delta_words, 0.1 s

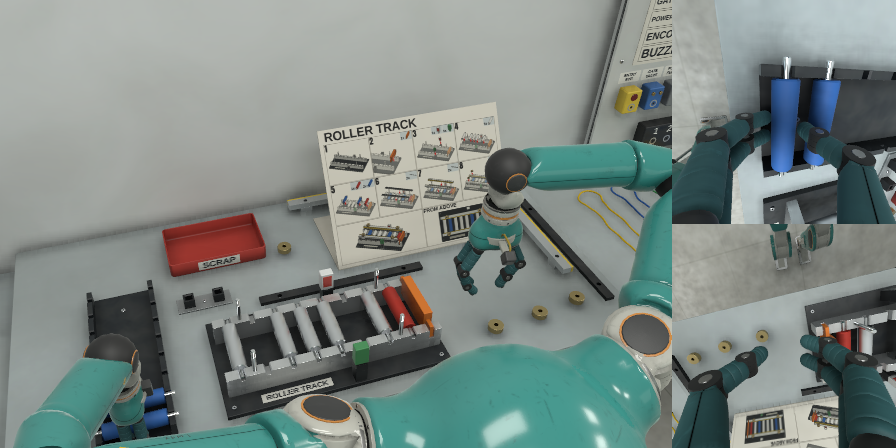R 269 831 889, -1 100 -1, -99 -1 -14, 35, tips 0 -26 145, 12 26 146, -12 26 146. L -331 969 693, -9 96 25, -30 -26 92, 28, tips 0 23 145, 12 -22 147, -12 -22 147. Base. Camera 1003, 0 62 78, 100 0 0

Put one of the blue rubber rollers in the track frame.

R right 0t500499500i500499500m500499500 L down 2 away 1 close 7t500496501i500503500m500504500 B500500500
